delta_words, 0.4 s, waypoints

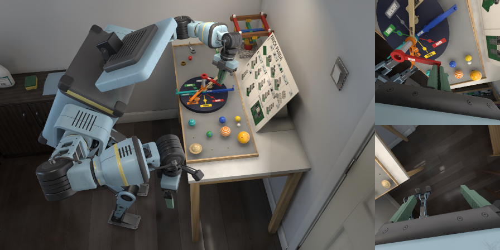R -67 978 539, 0 100 0, -18 0 -98, 110. L 128 1132 1195, -22 94 -26, 78 0 -62, 4. Base. Camera 1299, -2 77 63, 100 3 0

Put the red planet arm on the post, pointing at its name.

L left 2 down 4 away 2 tipaway 0 open 1 B500500500
